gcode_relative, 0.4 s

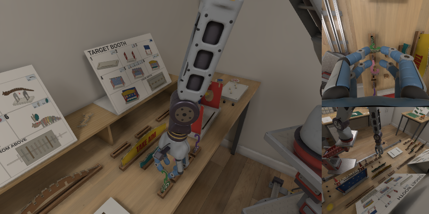R 669 -142 883, 15 -5 -99, 62 -78 13, 21, tips 18 -18 146, 18 19 146, -18 17 145, -18 -16 145. Base. Camera 783 239 1387, -20 -81 -55, -97 25 -2

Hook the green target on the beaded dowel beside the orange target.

G91 G1 X-0.1 Y0.0 Z5.9 A0.0 B0.0 C0.0 S6.2
M100 (thumb) 0.0 2.5 0.1
M100 (middle) 0.0 -1.0 0.1
M100 (ring) 0.0 1.6 0.1
